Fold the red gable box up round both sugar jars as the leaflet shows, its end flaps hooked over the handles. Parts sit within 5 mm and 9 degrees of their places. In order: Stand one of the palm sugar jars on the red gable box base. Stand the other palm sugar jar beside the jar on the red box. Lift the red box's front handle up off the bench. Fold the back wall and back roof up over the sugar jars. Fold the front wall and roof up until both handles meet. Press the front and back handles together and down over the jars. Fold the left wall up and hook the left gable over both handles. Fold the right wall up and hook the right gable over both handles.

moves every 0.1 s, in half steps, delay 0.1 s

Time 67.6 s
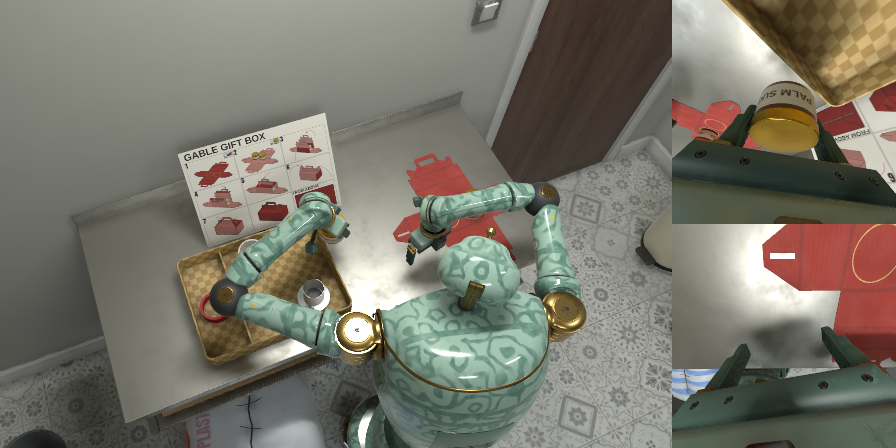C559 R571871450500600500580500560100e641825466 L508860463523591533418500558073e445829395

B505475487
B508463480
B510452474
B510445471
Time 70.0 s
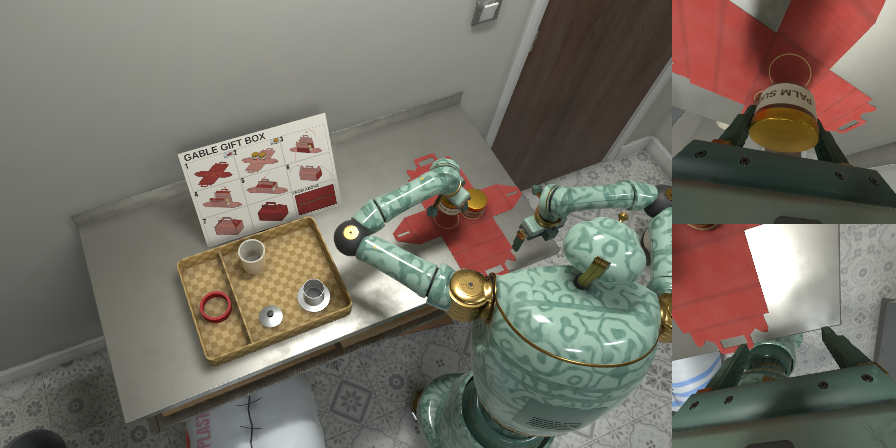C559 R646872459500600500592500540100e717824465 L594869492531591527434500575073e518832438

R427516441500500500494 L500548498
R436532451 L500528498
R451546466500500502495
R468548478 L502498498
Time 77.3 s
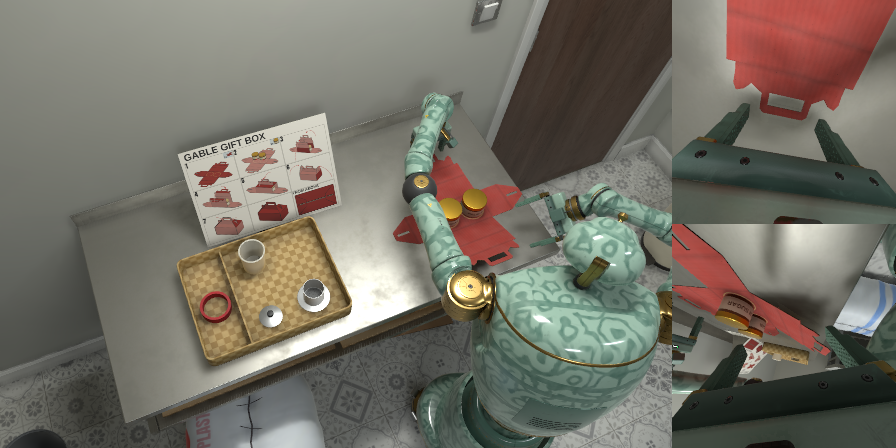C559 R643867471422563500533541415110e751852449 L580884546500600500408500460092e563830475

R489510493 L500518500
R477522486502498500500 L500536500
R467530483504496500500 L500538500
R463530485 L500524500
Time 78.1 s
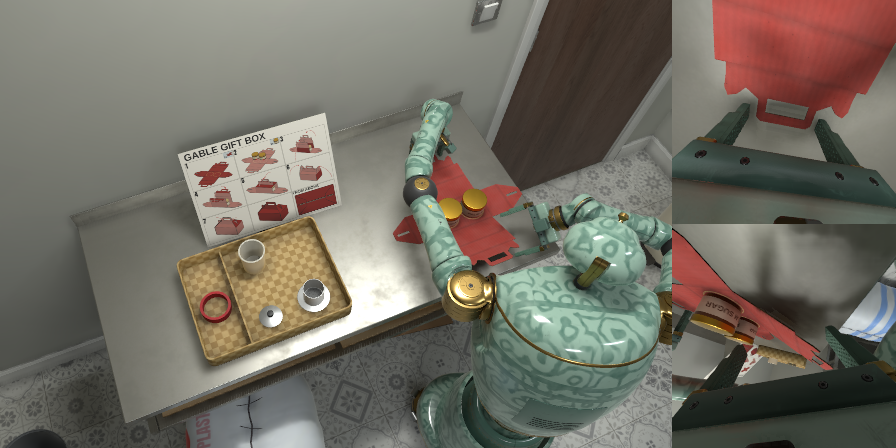C559 R633875468423563500534542416110e744858452 L580891546499600500408499460091e564834475

R500500500
L500506498500498498482
hold
hold
hold
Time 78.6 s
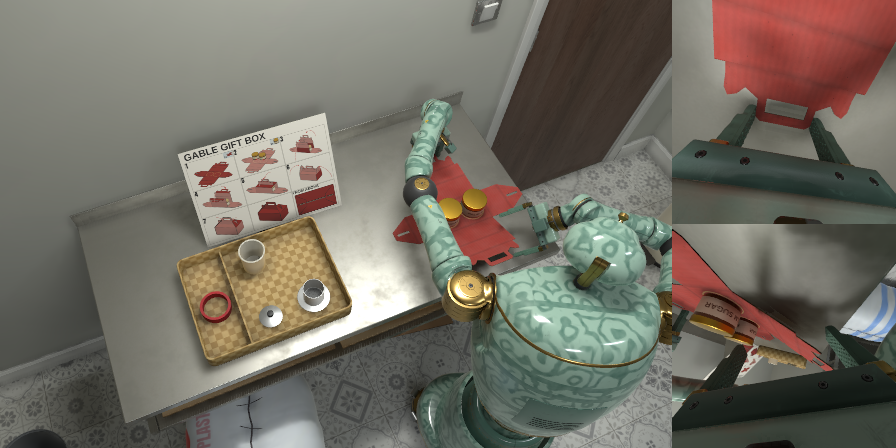C559 R633875468423563500534542416110e743858452 L580891546499600500408499460075e564834475

R498496500 L500504500
R496488504 L500496498
R493478509498502498500 L500486498
R491464517496506500500 L502468498
R488452523494508502500 L504454494
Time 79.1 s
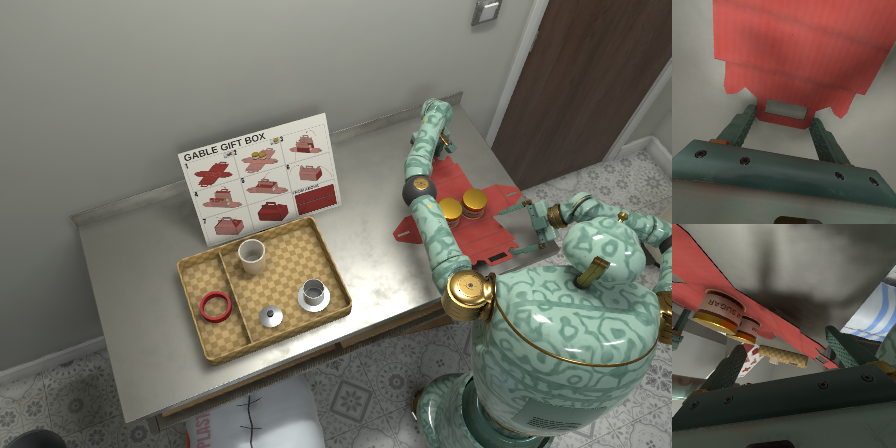C559 R632873469423564500534541416110e742856453 L580890546500600500409499460075e563834475

R485448535494512502500 L505436488502500500497
R483448541494516500500 L508422479
R483448545492518501500 L514414467
R484450551492518503500 L519412456
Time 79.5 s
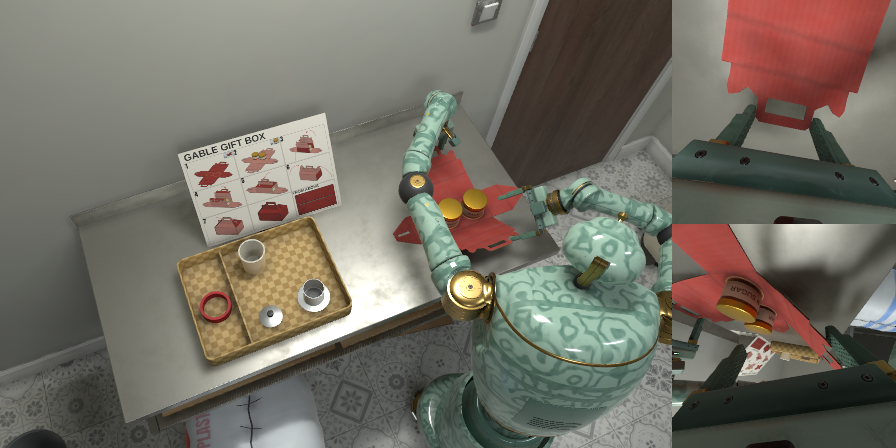C559 R629863476422563504526538411110e739849457 L581877543500600501409500460076e560828474

R484456557494518500500 L522416448e468446478
R484464559494518498500 L525426440e470450480
R480472558490512497500 L529434432
R478482554488504495500 L530444425
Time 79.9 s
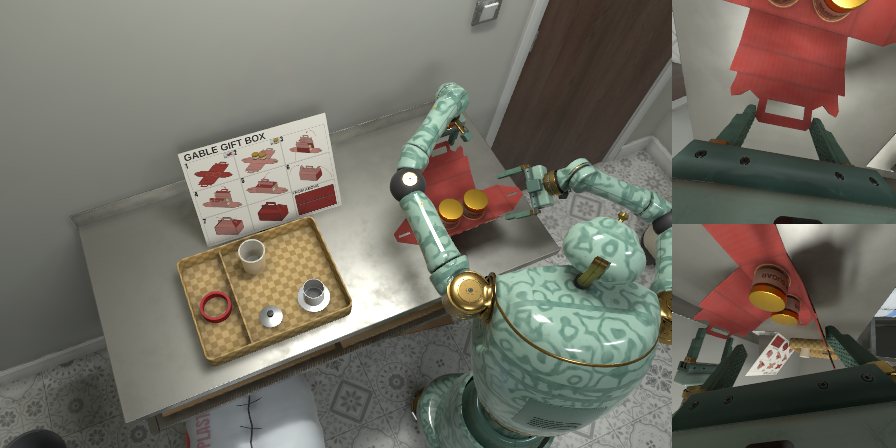C559 R626854489423563510515532406110e732841461 L586860533499600502409500459076e552817469

R478488548 L534454419
R481492540 L538464415
R484494533500502500500 L537476413496502498500
R488496531 L536490417
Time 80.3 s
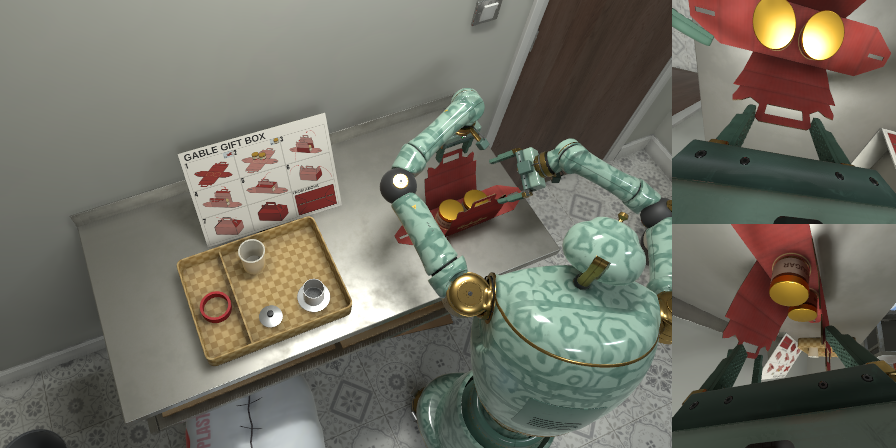C559 R621851499425566507514526404110e723838464 L593850517499600502409500459076e546810463

R488496527 L529500432
R489500519500498500485 L520506448
R488506503492490497500 L510506471
R485514491483482491483 L503506488
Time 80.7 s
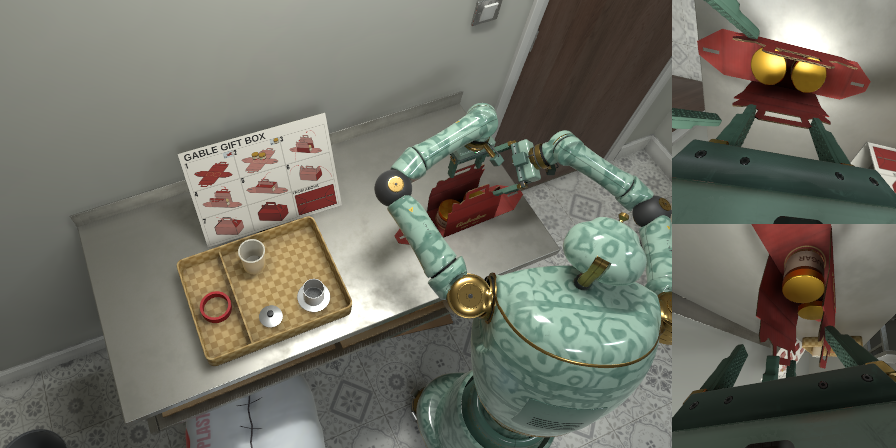C559 R619850505425566506514526404096e718837465 L599848503500600501408500460076e542806460

R483516483479476490500
R482518479477476490486
R484516479477476490500
R484516479479478490497
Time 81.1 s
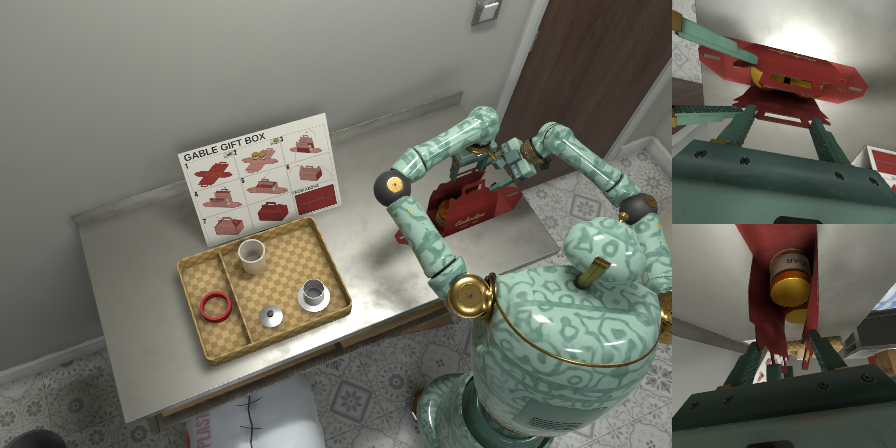C559 R616854502430570485530510405066e708835466 L600848501500600501408501460075e542806459

R489510487487486493500
hold
R500502496
hold
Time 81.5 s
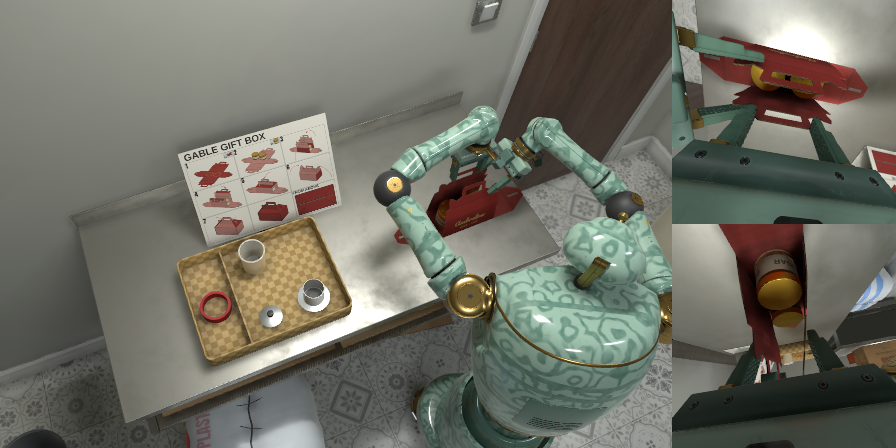C559 R614856500436571471541500409064e699833466 L600848501501600500408501460075e542806459

hold
L496506502500498502529
hold
R500500500500500500503 L500504502
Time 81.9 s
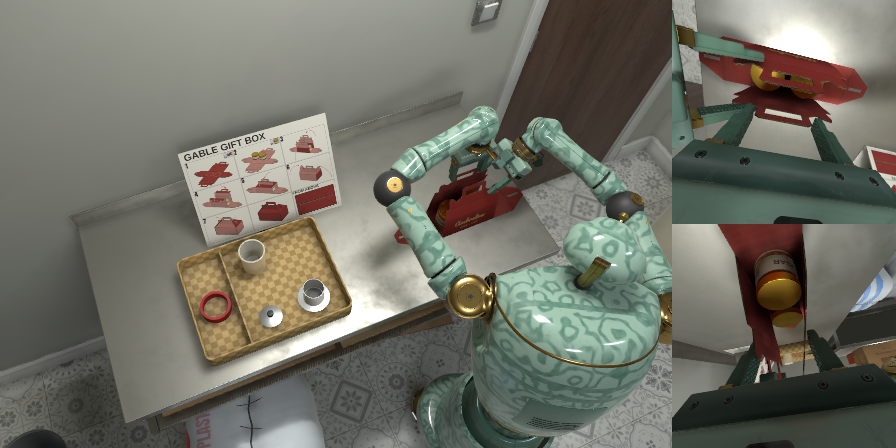C559 R614856499436571471541500409063e699833466 L600848501500600500408500460096e542806459

hold
R500500498500500500490 L500496498500502500500
R500504498500500500490 L492478495500512500500
R500508498500500500490 L481464489500522500500
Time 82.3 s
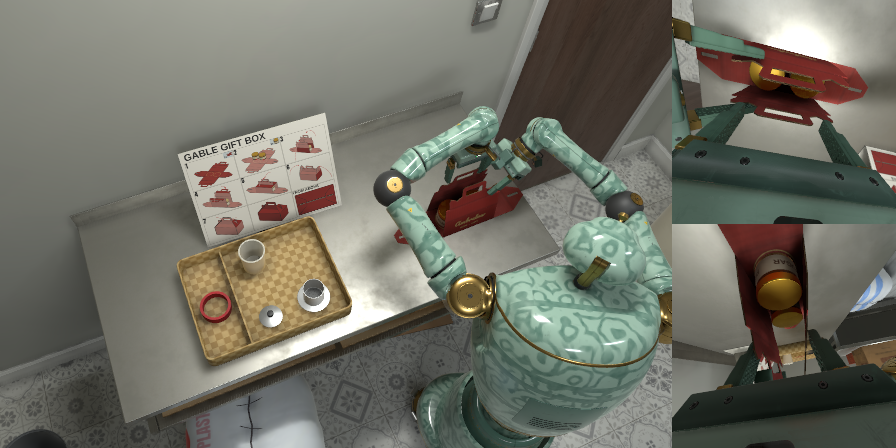C559 R614856500436571471541500409057e699833466 L599849502500600500408500460104e542806459

R500510500500500500490 L468472480500530500500
R500512500500500500490 L460490473500534500500
R500512498500500500490 L455504467500536500500
R500512498500500500490 L453510465500538502500
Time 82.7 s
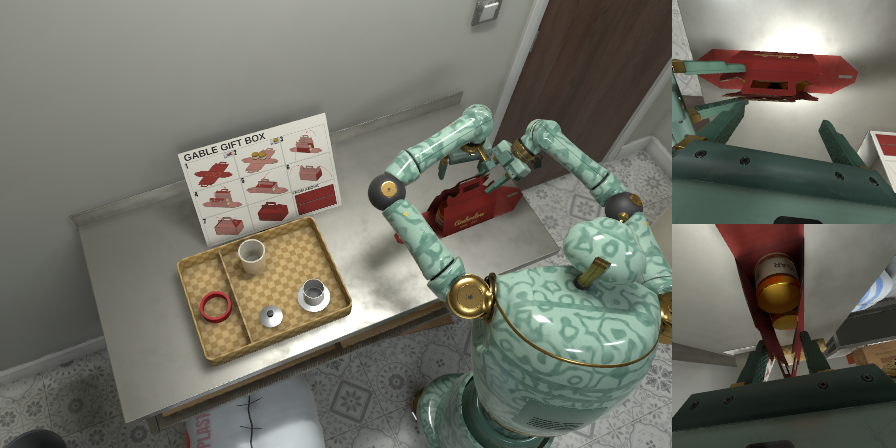C559 R614858500436571471541500409045e699835466 L593844498500600500402500479104e537806455

R500516498500500500490 L453512465500538502500
R500522500500500498490 L453512467500538500500
R500528500500500498490 L453512467498536500500
R500536498500500498490 L453514467498536500500
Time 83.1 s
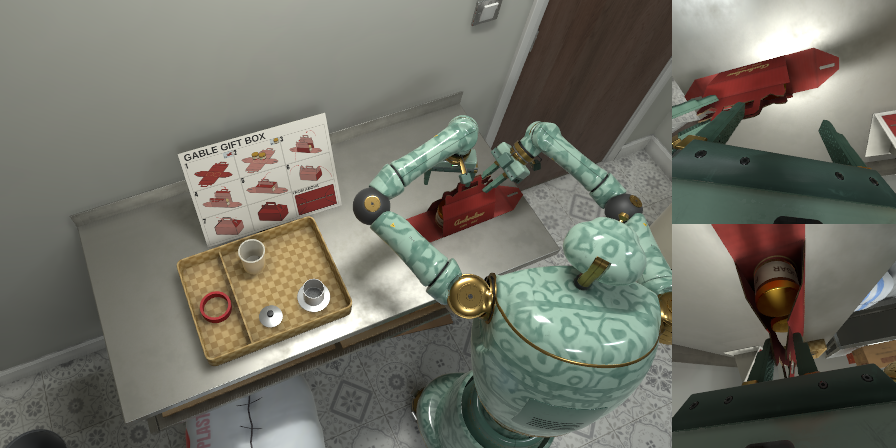C559 R614860500435570471541500409026e699836466 L583846491500600501400500508104e528811448

R500544498500500498491 L454516469500536502500
R500546498500500498492 L458518471500536502500
R500548500502500496495 L462524475498536500500
R498554502502500494495 L464532481498536500500
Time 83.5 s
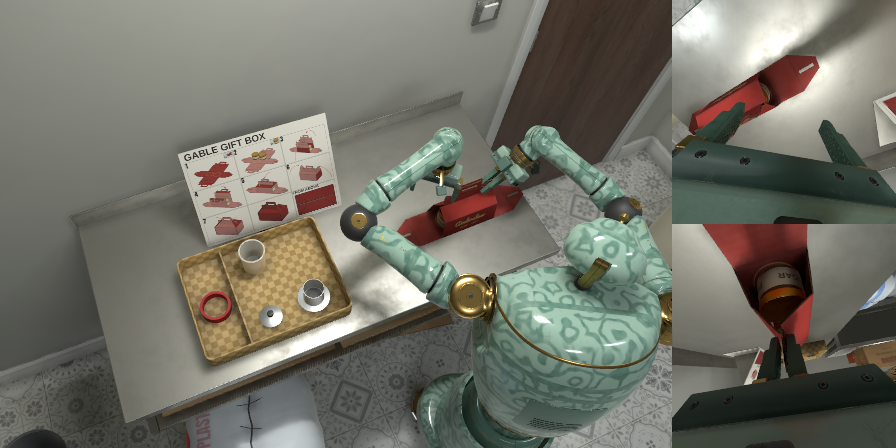C559 R614863499434569471540501408010e700839466 L574849484500600501406499534104e521817440

R496554506499500492495 L467538486498536500500
R497504508498500500500 L501500510498496500500
R497504508
L511490513500490500500
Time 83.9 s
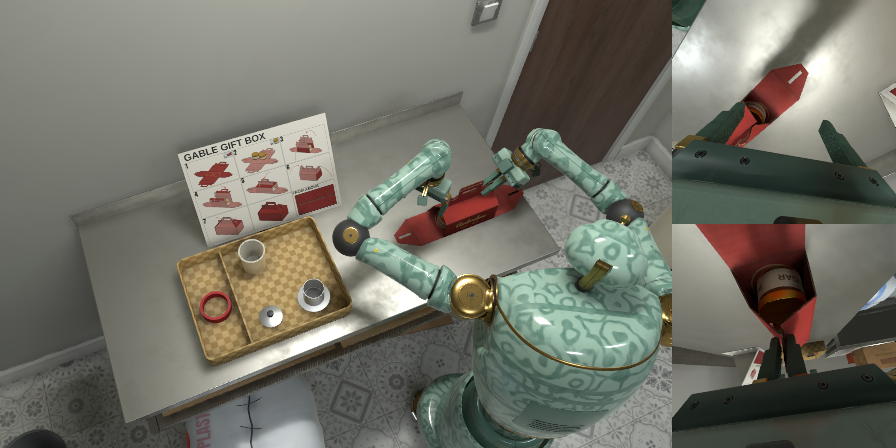C559 R614863498433569472541502409009e702840466 L569853480500600500413500549104e517821436

L500498498
hold
R498510500500500496500
R500508500
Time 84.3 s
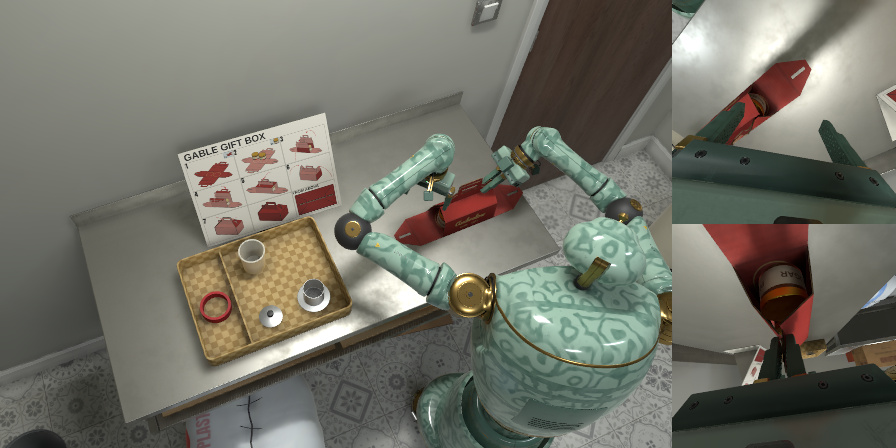C559 R614863499432568472541503409008e702841466 L571852482500600500411500545104e518820437

R500506500
R500504500
R500502498
R500502498500500496516
hold
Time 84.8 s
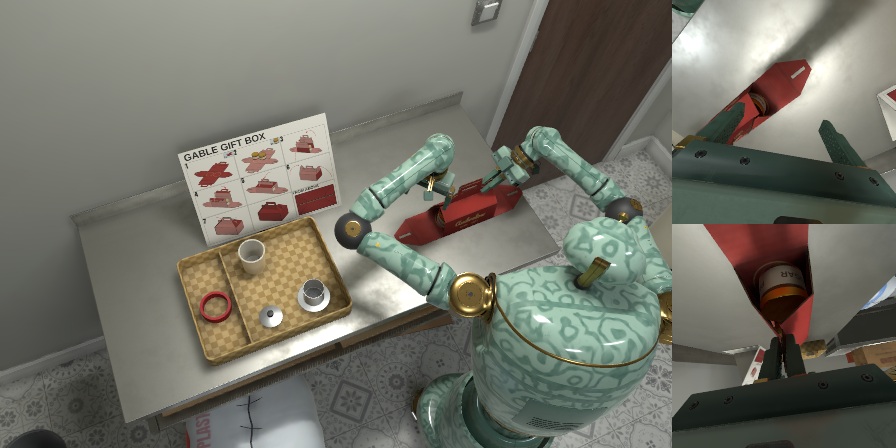C559 R614863499433568472541503409008e701840466 L571852482500600500411500545104e518820437

R500502498498500498500
hold
R500498498500500498500 L498508498500506500500
R502490498500500494500 L496522494500520500500
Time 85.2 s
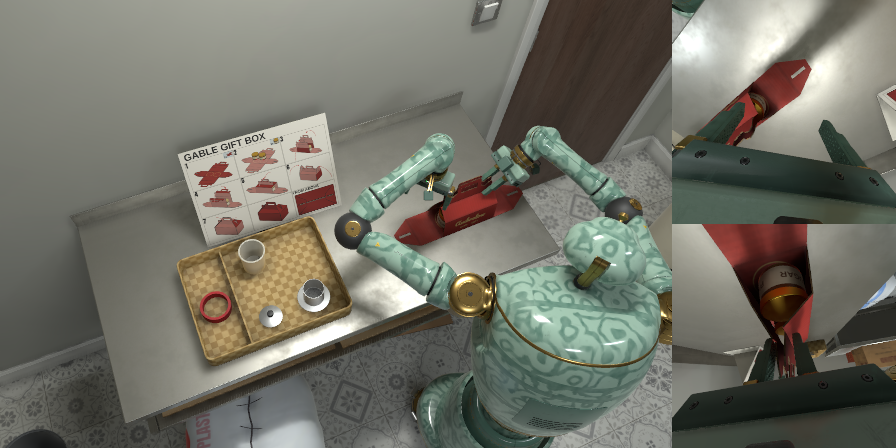C559 R614863499433568471541502409025e701840466 L571852482500600500411500545104e518820437

R502482498500500494497 L493534490500530500500
R500478498500500494500 L493538488500534500500
R500482496500498494500 L491540491500536500500
L491542491500536500500
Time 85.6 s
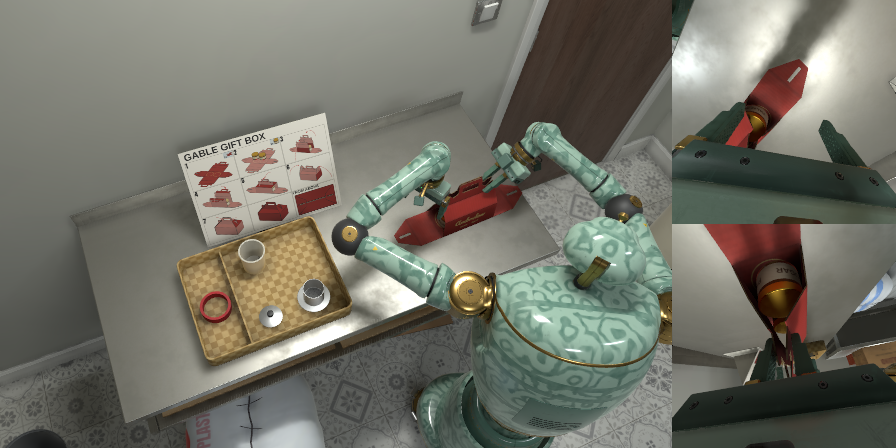C559 R614859499436571471541499409022e700837466 L569859480500600500423500564104e517824435

L493546490500534500500
L493552490500536500500
R500500498500500500503 L493560490500534500506
L493570490500532500500
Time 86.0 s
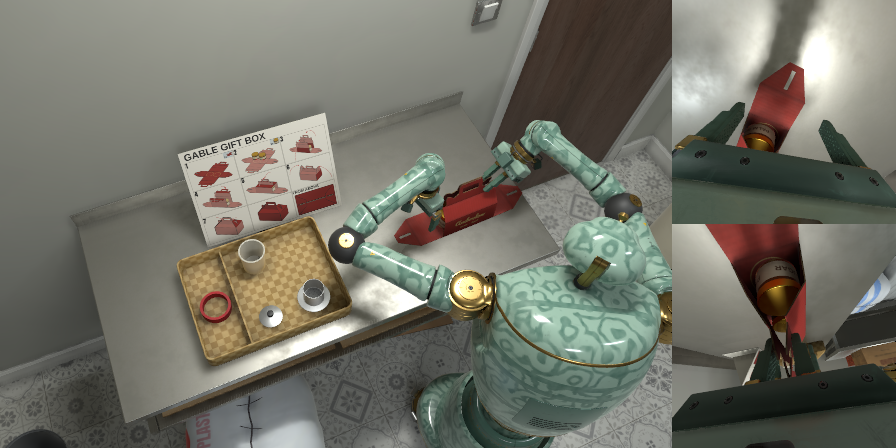C559 R614859499437572471541499409022e699835466 L567870479500600500442500582104e515828431

L496568494500526500500
R500500500500500500497 L498556496500518500500
L500534496500510500500
L500514498
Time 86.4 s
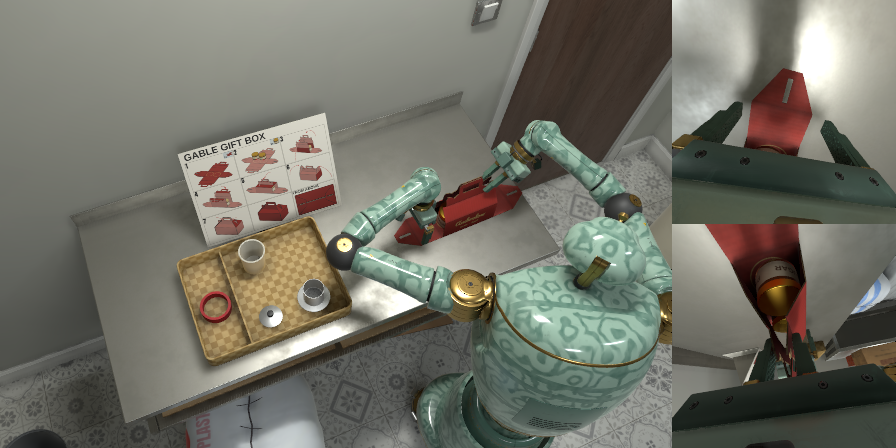C559 R614859499437572471541499409022e699835466 L567883477500600499457501590110e513832429

hold
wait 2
L500500498
R502498498500500500503
hold
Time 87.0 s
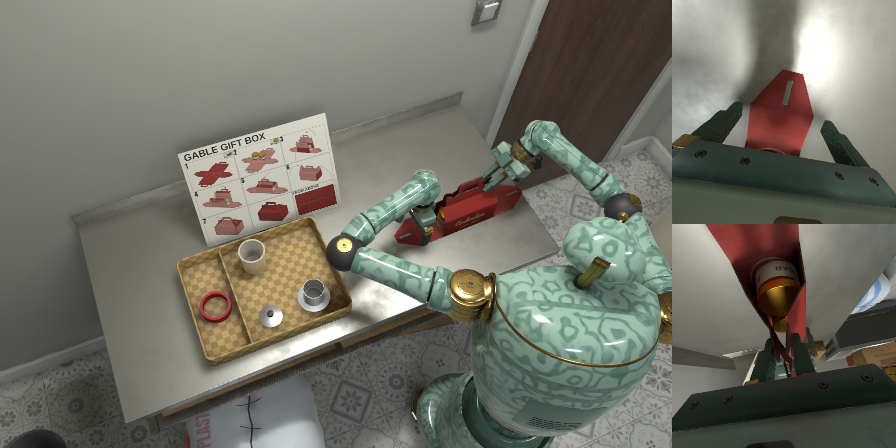C559 R614859499437572471541499409022e699835466 L566884477500600499458501591110e513833428

R500500500500500502497
R500500500
hold
hold
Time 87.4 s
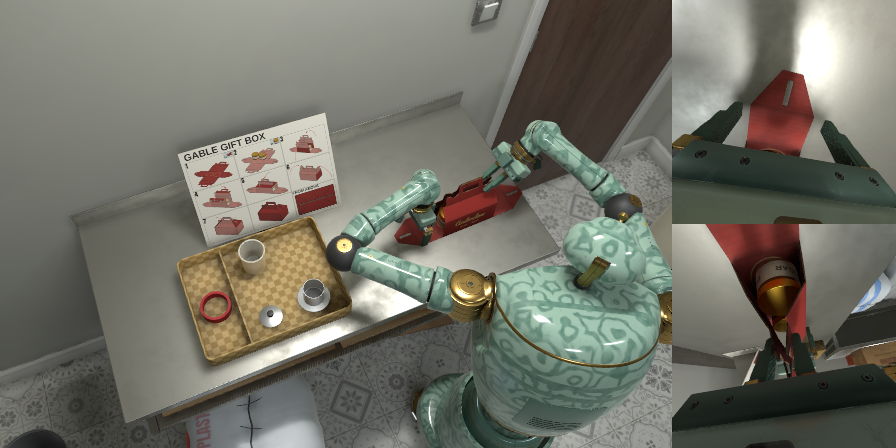C559 R614859499436571471541499409023e699836466 L566884477500600499458501591110e513833428

R500498500500500500490 L500514498
R498498500 L502530498
L500530498502500502500
L500520498
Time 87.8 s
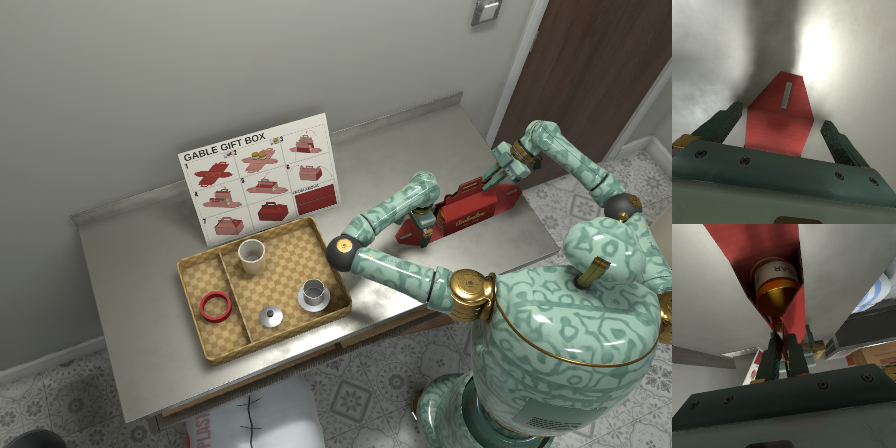C559 R614859499436571470541499409013e699836466 L567888477500600499458501591110e513833428

L500510498
hold
hold
R500498500500500500494 L500502498500500500487
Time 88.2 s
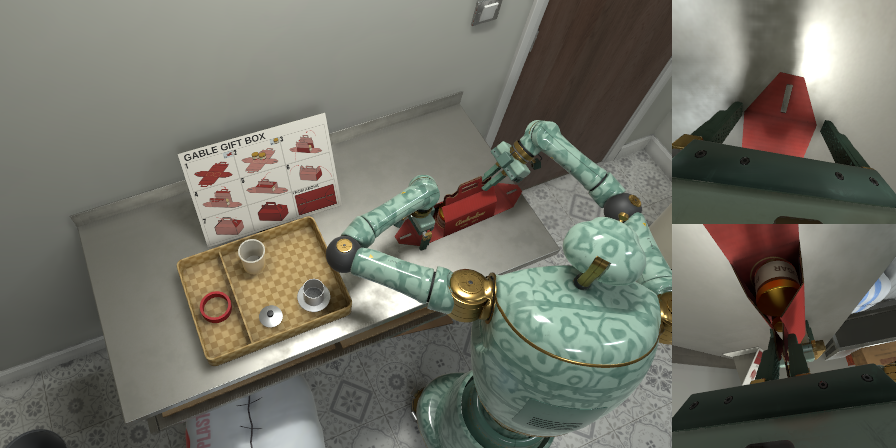C559 R614859499436571471541499409013e699835466 L566890477500600500458500591110e513834428

R500498498500500500494
hold
L500502498500500500496
hold
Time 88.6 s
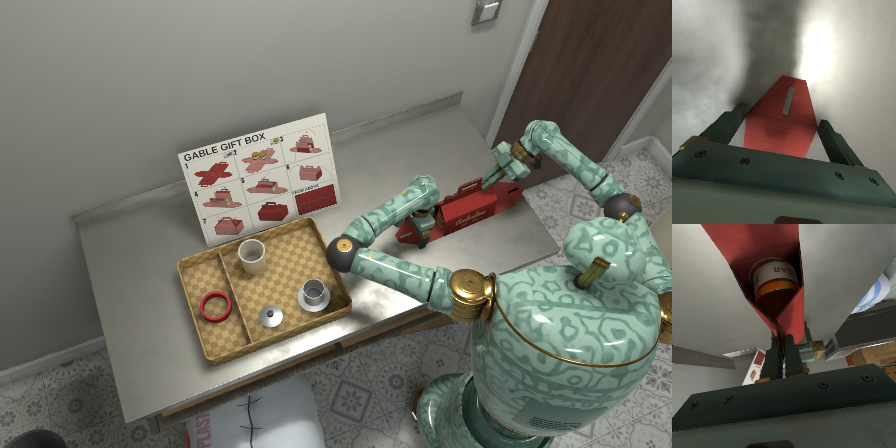C559 R614859499437572470542499409006e698835466 L566890477500600500458500591099e513834428

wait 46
R498502500
R498506502
R498510502
R496512500
hold
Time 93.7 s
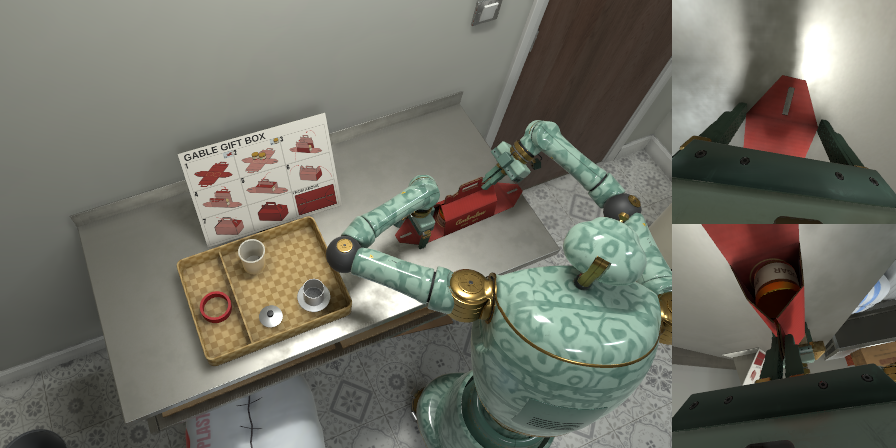C559 R614860500437571470542499409006e698836466 L566890477500600500458500591099e513834428

hold
hold
hold
R496506500
R494510500
